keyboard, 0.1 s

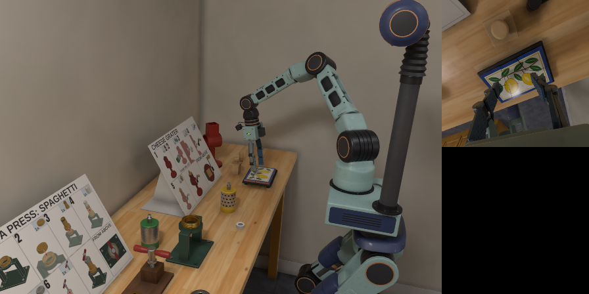R 185 708 1728, 18 98 -9, 46 0 89, 74. Base. Camera 782, 1 34 94, 100 -3 0

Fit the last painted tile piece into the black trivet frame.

> d6 r15 s10 i4 j4 z26
